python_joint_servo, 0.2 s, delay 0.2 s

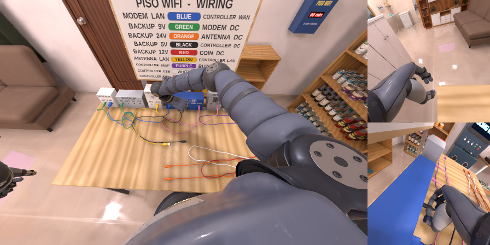R joints 84 14 -121 56 -94 94 -10, 595 -245 37, 14 -10 -99, -53 -85 0, 0, tips 17 36 106, 19 56 108, 6 45 62, -10 43 56, -22 42 51. L joints 91 81 -107 130 -139 93 -36, 444 419 174, 35 -4 -94, -11 -99 0, 22, tips 14 -28 124, 23 -65 125, 7 -66 125, -10 -40 66, -22 -39 59. Torso joints 723. Base. Head -26 54. Camera 116 -32 624, 52 -25 -81, -44 -90 0
right.servo_j([1.465, 0.246, -2.117, 0.986, -1.643, 1.637, -0.171])
right.gripper.move(0.000)
right.move_thumb(0.017, 0.036, 0.106)
right.move_index(0.019, 0.056, 0.108)
right.move_middle(0.006, 0.045, 0.062)
right.move_ring(-0.010, 0.043, 0.056)
right.move_little(-0.022, 0.042, 0.051)
left.servo_j([1.590, 1.405, -1.860, 2.276, -2.426, 1.632, -0.620])
left.gripper.move(0.022)
left.move_thumb(0.014, -0.028, 0.124)
left.move_index(0.023, -0.065, 0.125)
left.move_middle(0.007, -0.066, 0.125)
left.move_ring(-0.010, -0.040, 0.066)
left.move_little(-0.022, -0.039, 0.059)
torso.move(0.723)
base.move(0.000, 0.000, 0.000)
head.move(-0.452, 0.948)

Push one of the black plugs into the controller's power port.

right.servo_j([1.462, 0.236, -2.115, 0.950, -1.642, 1.638, -0.197])
right.move_thumb(0.018, 0.041, 0.104)
right.move_index(0.020, 0.051, 0.105)
right.move_middle(0.006, 0.045, 0.063)
right.move_little(-0.021, 0.041, 0.052)
left.servo_j([1.590, 1.404, -1.860, 2.275, -2.426, 1.632, -0.619])
left.move_thumb(0.015, -0.028, 0.124)
left.move_little(-0.021, -0.039, 0.058)
